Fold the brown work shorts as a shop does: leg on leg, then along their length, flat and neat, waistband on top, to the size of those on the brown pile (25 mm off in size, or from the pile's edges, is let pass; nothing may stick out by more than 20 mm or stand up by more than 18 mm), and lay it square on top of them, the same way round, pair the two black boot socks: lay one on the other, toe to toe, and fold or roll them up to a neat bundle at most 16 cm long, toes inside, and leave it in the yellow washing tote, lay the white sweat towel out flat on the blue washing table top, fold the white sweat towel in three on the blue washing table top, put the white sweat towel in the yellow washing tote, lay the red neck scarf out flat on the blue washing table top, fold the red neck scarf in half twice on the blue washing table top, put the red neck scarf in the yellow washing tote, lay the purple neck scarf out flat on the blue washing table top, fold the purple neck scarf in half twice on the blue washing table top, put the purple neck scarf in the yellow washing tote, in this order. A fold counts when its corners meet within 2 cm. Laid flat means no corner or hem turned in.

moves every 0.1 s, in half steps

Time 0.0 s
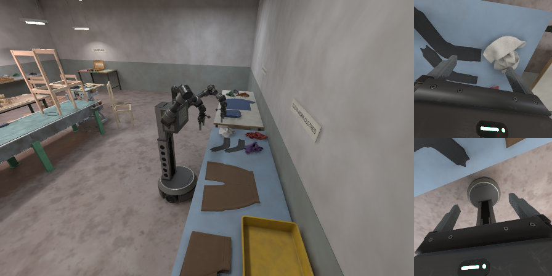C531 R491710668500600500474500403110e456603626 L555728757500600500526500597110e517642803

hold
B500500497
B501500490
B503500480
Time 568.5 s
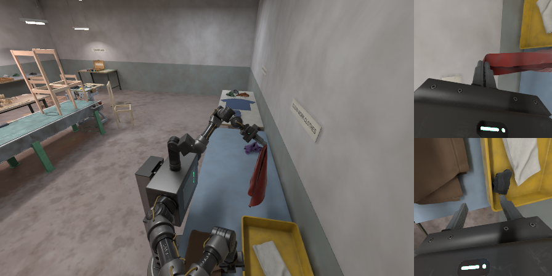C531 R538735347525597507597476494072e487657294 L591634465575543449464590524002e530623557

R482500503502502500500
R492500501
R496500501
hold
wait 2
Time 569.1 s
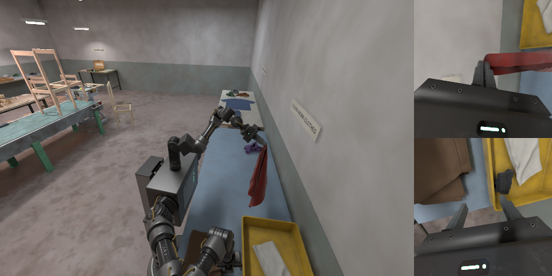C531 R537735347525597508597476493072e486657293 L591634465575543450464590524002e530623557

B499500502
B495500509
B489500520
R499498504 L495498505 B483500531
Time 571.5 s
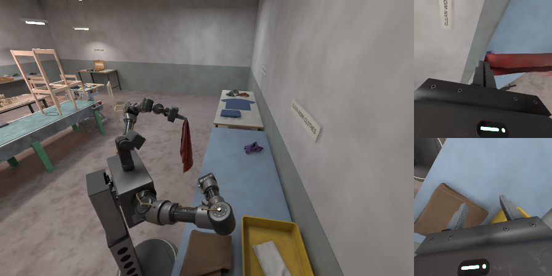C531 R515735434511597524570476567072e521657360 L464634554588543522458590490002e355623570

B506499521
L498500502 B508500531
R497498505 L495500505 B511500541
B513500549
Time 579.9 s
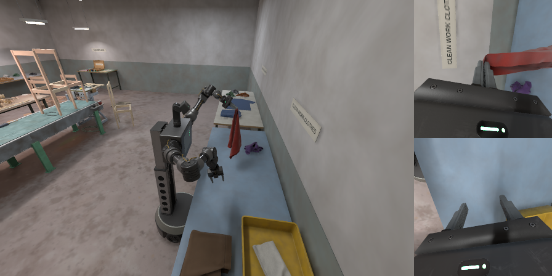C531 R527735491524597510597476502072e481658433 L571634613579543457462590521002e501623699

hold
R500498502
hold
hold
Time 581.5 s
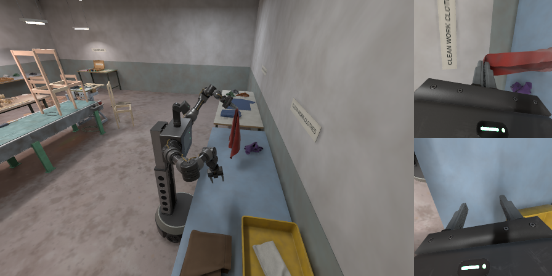C531 R527735491524597510597476501072e481658433 L571634613579543456462590521002e502624699

hold
hold
hold
hold
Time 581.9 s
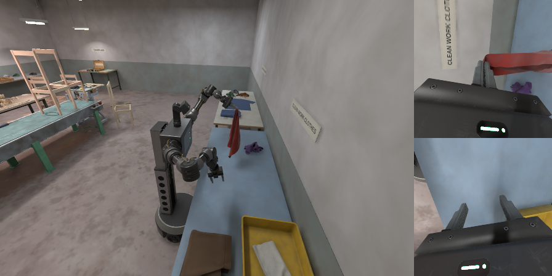C531 R527735491524597510597476501072e481658433 L571634613579543456462590521002e502624699

hold
hold
hold
hold
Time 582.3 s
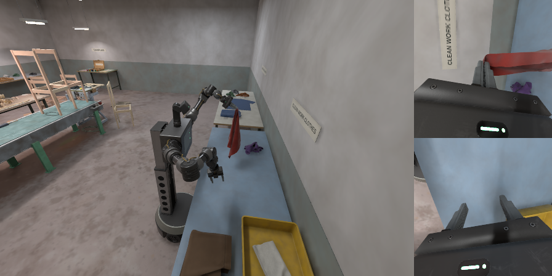C531 R527735491524597510597476501072e481658433 L571634613579543456462590521002e502624699

hold
hold
hold
hold
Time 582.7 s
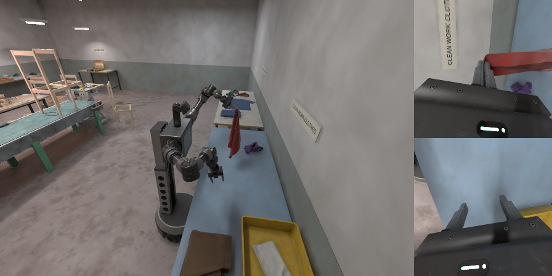C531 R527735491524597510597476501072e481658433 L571634613579543456462590521002e502624699

hold
hold
hold
hold
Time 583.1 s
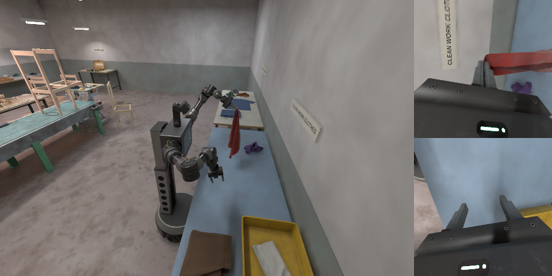C531 R527735491524597510597476501072e481658433 L571634613579543456462590521002e502624699

hold
hold
hold
hold
hold
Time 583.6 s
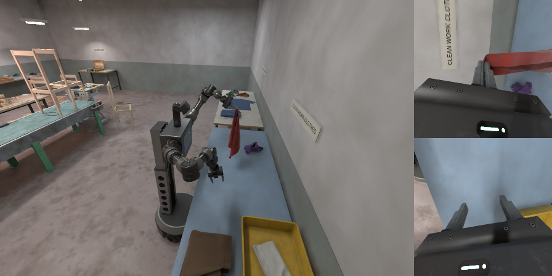C531 R527735491524597510597476501072e481658433 L571634613579543456462590521002e502624699

hold
hold
hold
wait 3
L500500498
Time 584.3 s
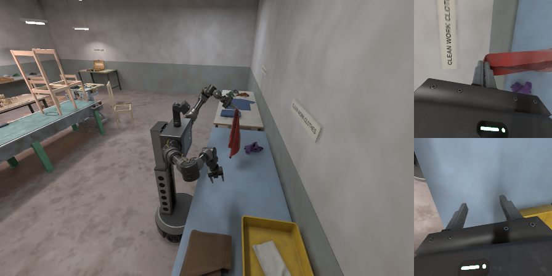C531 R527735491524597510597476501072e481658433 L571634613579543456462590521002e502624699

L499500496498498502500
L498500490496498503500
L500498486495496505500
L501498480491496507500
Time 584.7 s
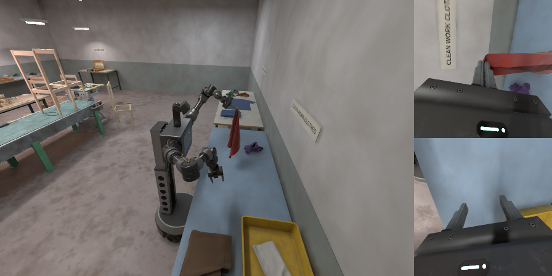C531 R527735491524597510597476501072e481658433 L571634611579544457460590518002e503622697

L500498474489494508500
L499500468487492510500
L499500466486490512500
L498500462484490513500
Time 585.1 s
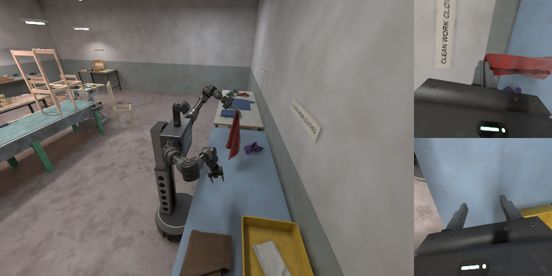C531 R527735491524597510597476501072e481658433 L571634605578546457453588508002e505619692

L500500460484490513500
L500500460482490513500
L500500460482490515500
L498500460484490515500
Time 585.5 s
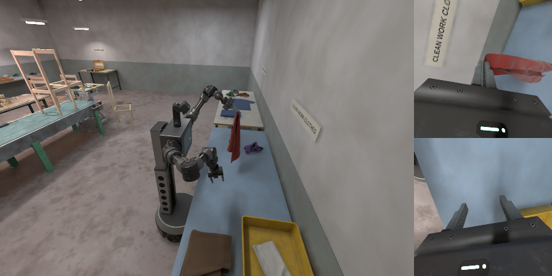C531 R527735491524597510597476501072e481658433 L571634597576548457444583493002e508616684

L497500458484490513500
L497502456484490513500
L497504454484492515500e508484460
L497506454484492515500
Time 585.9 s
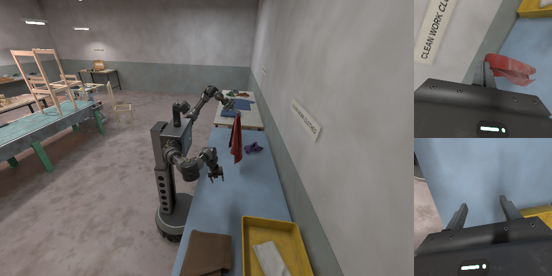C531 R527735491524597510597476501072e481657433 L571635588574551457437575480002e510613676

L497508454486492514500
L497512456486492514500
L497516454486492514500
L497520458486490514500
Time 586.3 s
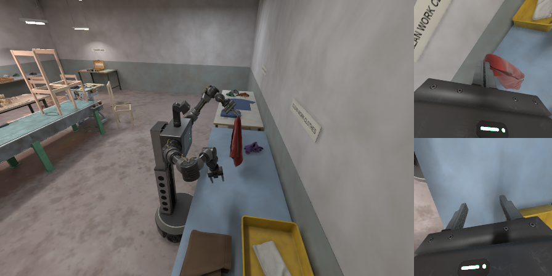C531 R527735491524597510597476501072e481657433 L570637578571555456431565469002e513612668

L496524464486490516500
L496528474490492516500
L497534484494494515500
L499534492498494512500
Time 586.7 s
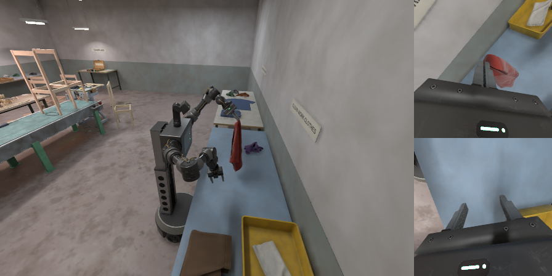C531 R527735491524597510597476501072e481657433 L569643572568559456426555461002e516612662

L499534496500496512500
L500528498502498510500
L500522498501498506500
L500514500
